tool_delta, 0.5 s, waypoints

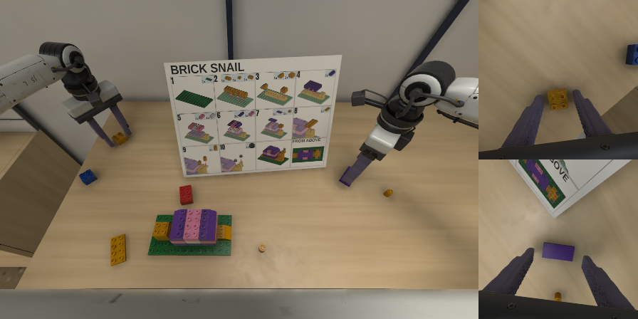R 319 471 312, 0 100 0, 66 0 75, 85. L -391 501 450, 0 100 0, -61 0 -79, 53. Base. Head 0 54. Camera 521, 0 81 58, 100 0 0

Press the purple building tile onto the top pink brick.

L500500500500500500447 B500500500
